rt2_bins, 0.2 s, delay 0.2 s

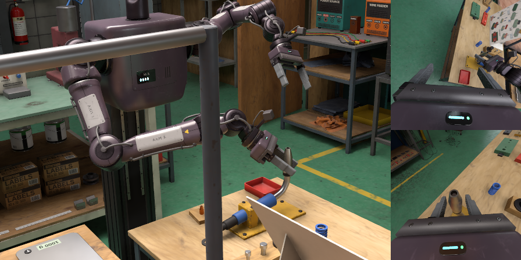R 564 172 140, 63 51 -59, 63 -78 0, 46. L 385 369 311, 66 -16 -73, 9 -95 29, 110. Base. Camera 1532 -836 756, -77 54 -34, 59 81 -4

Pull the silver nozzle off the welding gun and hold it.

0 129 128 128 128 128 128 241 128 128 128 128 128 128 0 128 128 128
